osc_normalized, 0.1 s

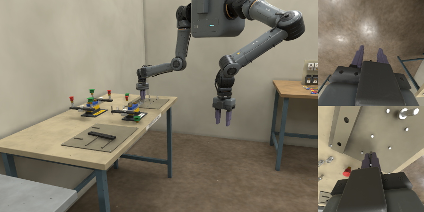R 226 -569 62, 0 1 -100, -99 15 0, 9. L 301 370 137, 0 0 -100, 30 -96 0, 41. Base. Camera 1145 1121 544, -52 -81 -28, -84 54 -3

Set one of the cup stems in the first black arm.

[0.120, 0.077, 0.032, 0.000, 0.000, 0.000, 1.00, 0.000, 0.000, 0.000, 0.000, 0.000, 0.000, 0.12, 0.000, 0.000, 0.000]
